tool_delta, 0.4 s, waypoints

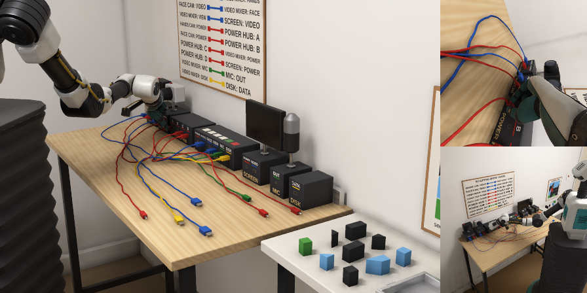R -208 553 1947, 49 83 26, -46 0 89, 0, tips 15 36 124, 16 58 125, 7 45 63, -10 43 56, -22 41 51. Base. Camera 600, -1 31 95, 100 3 0

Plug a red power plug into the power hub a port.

R497500502500500500499t502512496i502489496m500500500r500500500l501500500 B500500500
